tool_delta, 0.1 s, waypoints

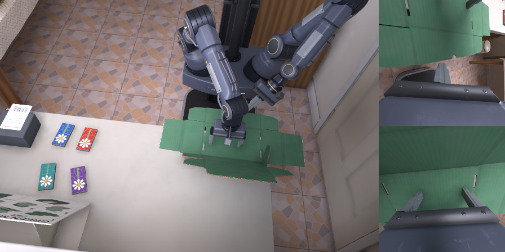R 193 1015 624, 0 100 0, -99 0 12, 100. L 307 1013 803, -60 76 -24, -79 -53 31, 0. Base. Camera 1790, 4 82 57, 100 -5 0

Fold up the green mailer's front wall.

R500500509501501500501 L488499527500500500501 B500500500
